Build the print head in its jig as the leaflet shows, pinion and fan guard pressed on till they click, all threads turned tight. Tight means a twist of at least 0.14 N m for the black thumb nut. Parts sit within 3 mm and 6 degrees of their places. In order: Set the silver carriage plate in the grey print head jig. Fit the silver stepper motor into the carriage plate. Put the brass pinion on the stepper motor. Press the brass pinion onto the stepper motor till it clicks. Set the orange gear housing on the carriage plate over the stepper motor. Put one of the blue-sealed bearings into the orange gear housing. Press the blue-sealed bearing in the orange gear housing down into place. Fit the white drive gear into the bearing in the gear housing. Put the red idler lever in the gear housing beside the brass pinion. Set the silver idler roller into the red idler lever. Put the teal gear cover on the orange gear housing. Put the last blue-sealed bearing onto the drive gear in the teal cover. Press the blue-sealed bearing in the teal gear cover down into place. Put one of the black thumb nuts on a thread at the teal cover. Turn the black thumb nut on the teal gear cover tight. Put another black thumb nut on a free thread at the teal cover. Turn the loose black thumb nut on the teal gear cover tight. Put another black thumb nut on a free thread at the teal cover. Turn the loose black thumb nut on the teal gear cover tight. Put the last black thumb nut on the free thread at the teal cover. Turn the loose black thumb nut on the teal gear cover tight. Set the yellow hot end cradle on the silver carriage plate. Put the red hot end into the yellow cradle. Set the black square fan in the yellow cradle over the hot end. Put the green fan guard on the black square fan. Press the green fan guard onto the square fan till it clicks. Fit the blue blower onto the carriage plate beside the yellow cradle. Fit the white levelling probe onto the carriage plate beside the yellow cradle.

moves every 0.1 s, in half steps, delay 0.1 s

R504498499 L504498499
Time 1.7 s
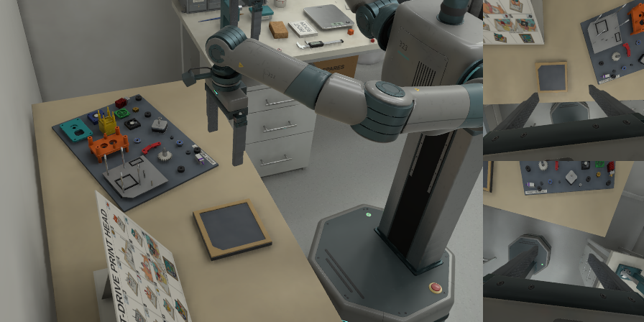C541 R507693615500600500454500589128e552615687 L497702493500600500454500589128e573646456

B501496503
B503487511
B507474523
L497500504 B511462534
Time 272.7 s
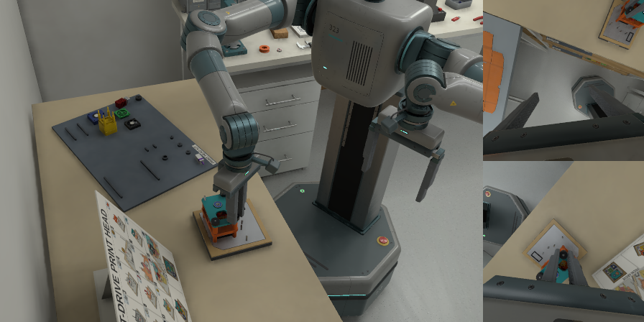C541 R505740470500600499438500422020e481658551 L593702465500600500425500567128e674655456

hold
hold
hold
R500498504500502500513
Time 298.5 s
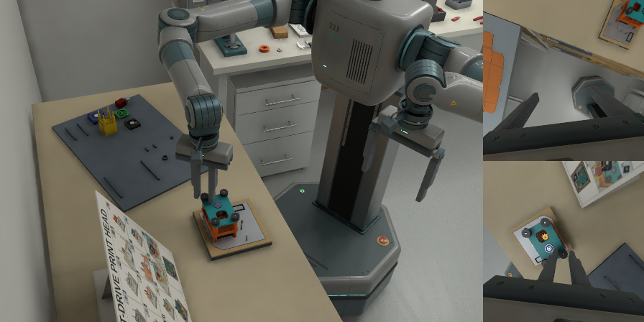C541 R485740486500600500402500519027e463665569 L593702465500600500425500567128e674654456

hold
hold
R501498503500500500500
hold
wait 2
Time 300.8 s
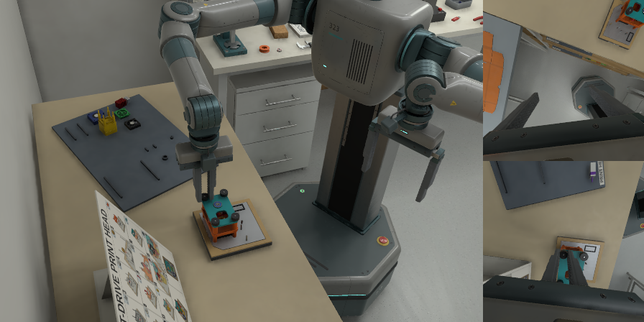C541 R485740486500600501597500522020e464660568 L593702465500600500425500567128e674654456

R500498504500646500500
R500498504500646500500e505488496
R500498504500646500500
R500498504500644500500
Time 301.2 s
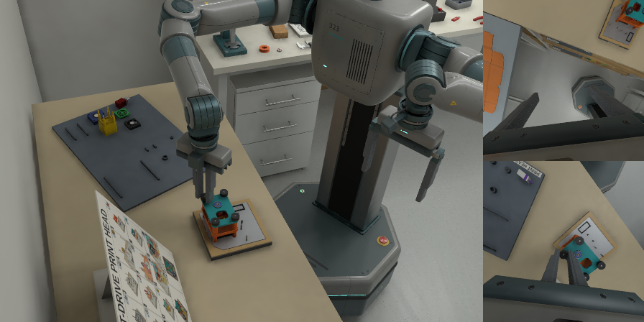C541 R485740486501600500581500442020e464659568 L593702465500600500425500567128e674654456

R500498504500644500500
R500498504500644500500
R500498504500646500500e509482494
R501498503500646500500
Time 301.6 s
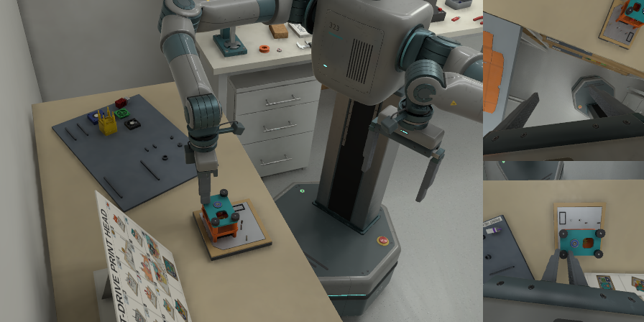C541 R485740486501600500510500401020e465656568 L593702465500600500425500567128e674654456

R501498503500646500500
R501498503500638500500
R501498503500598500500
hold
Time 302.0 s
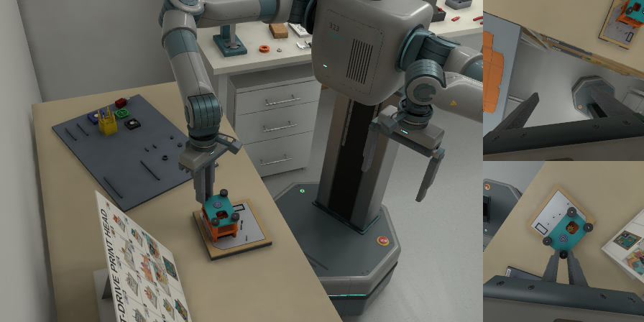C541 R485740486501600500433500426020e466652567 L593702465500600500425500567128e674654456

hold
hold
hold
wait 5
R501498503500454500510
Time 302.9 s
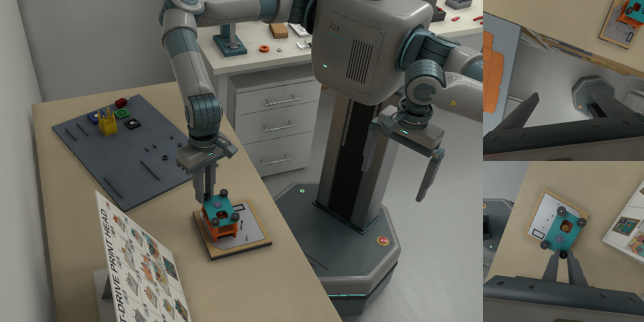C541 R485740486500600500424500435020e466651567 L593702465500600500425500567128e674654456

R501498503500406500508
R501498503500368500500
R501498503500358500500
R501498503500356500500
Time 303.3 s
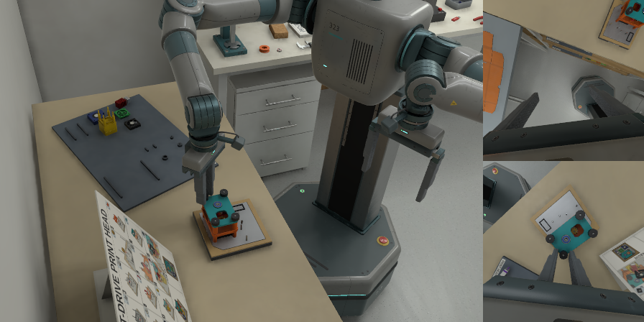C541 R485740486501600500466500406028e465653567 L593702465500600500425500567128e674654456

R501498503500356500500e499518497
R500498504500356500500
R498498503499356502500
R500498504500354500500
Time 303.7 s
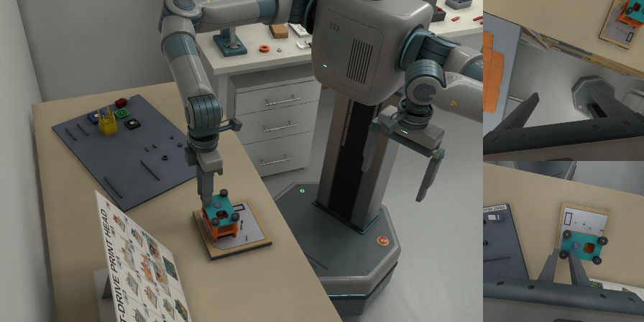C541 R485740486501600501548500412028e465656567 L593702465500600500425500567128e674654456

R501498503500354500500
R501498503500354500500
R501498503500356500500
R499498502500356500500
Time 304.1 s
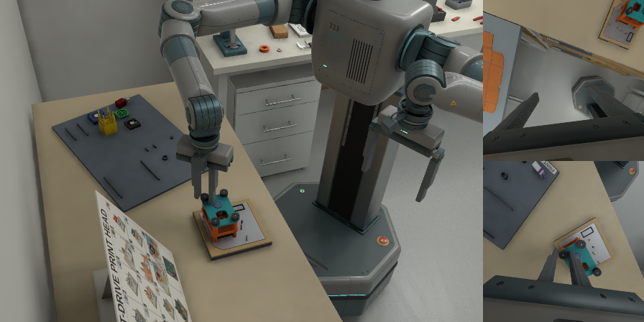C541 R485740486500600501598500479028e464659567 L593702465500600500425500567128e674654456

R499500502500356500500e500510500
R501498503500356500500
R500498504500356500500
R501498503500356500500
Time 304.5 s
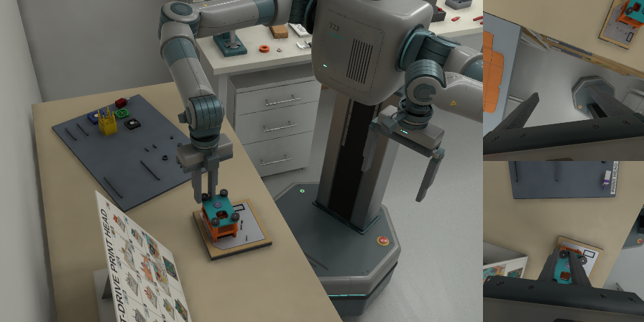C541 R485740486499600500581500559028e464661568 L593702465500600500425500567128e674654456

R499498502500354500500
R501498503500354500500
R501498503500354500500
R501500503500356500500
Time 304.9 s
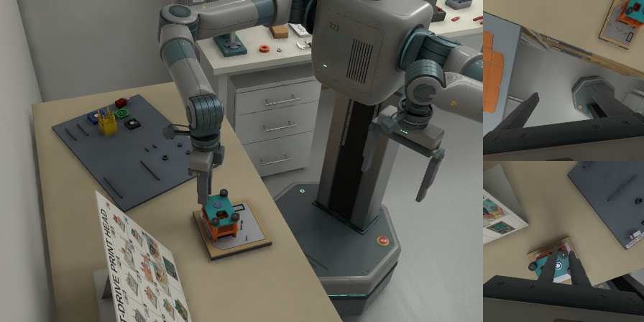C541 R485740486499600500509500600028e463663568 L593702465500600500425500567128e674654456

R501498503502356501500
R501498503502356501500
R501498503502356501500
R501498503500356500500e502504497
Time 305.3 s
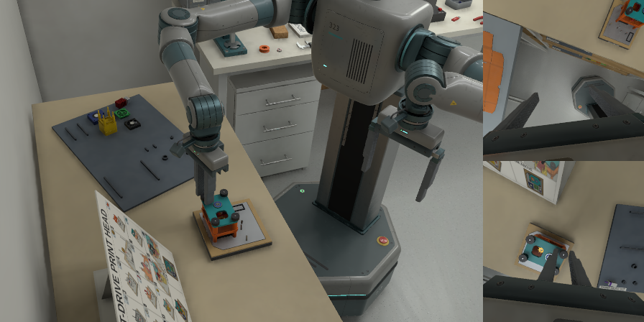C541 R485740486499600500431500572028e463665568 L593702465500600500425500567128e674654456

R501498503500362500500
R499498502500402500500
R501498503500448500500
hold
